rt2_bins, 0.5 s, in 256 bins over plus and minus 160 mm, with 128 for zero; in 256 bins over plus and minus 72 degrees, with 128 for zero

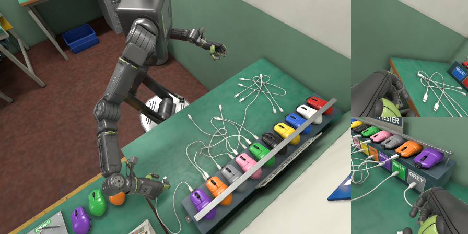R 170 -666 69, 17 47 -86, 94 -35 -1, 9, tips 18 30 106, 18 64 108, 6 43 74, -10 40 66, -21 39 60. L 400 71 96, 50 -72 -47, -82 -57 0, 10, tips 17 -29 106, 17 -65 108, 6 -43 74, -10 -40 66, -21 -39 59. Base. Camera 292 -774 855, -12 47 -87, 99 16 -5

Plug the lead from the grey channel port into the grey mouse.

0 121 117 97 128 127 134 230 128 128 128 128 128 128 128 128 128 128 128 128 128 128 128 128 128 128 128 128 128 229 128 128 128 128 128 128 128 128 128 128 128 128 128 128 128 128 128 128
